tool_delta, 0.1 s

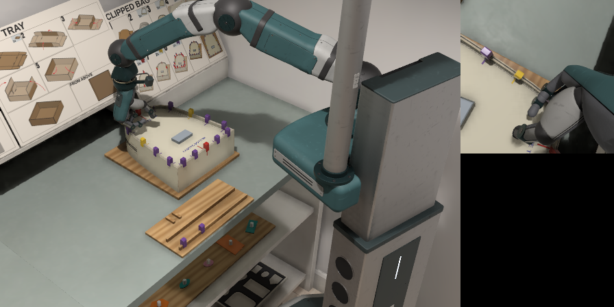R -247 1055 1531, 49 80 35, -66 60 -46, 14, tips 21 10 124, 20 38 111, 6 41 63. Base. Camera 1979, 0 60 80, 100 -1 0

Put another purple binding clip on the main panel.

R546499486501487481499t500500500i500500500m500500501 B500500500
